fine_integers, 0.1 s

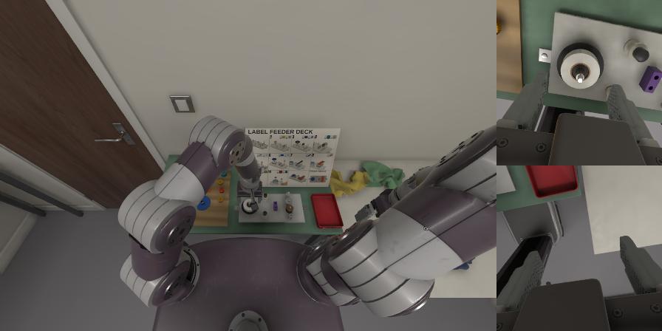R 215 -407 1110, 0 0 -100, 0 -100 0, 94. L 355 -6 949, 1 1 -100, 0 -100 -1, 75. Base. Head 0 55. Camera 13 -2 1695, 57 0 -82, 0 -100 0
21534,-40703,111049,31368,13,24,9400,35476,-630,94929,-31364,25,-106,7452,0,0,0,0,9607

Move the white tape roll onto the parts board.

21553,-40707,111037,31368,13,28,9400,35446,-725,92061,-31432,43,-111,7453,8,2,0,16,9596
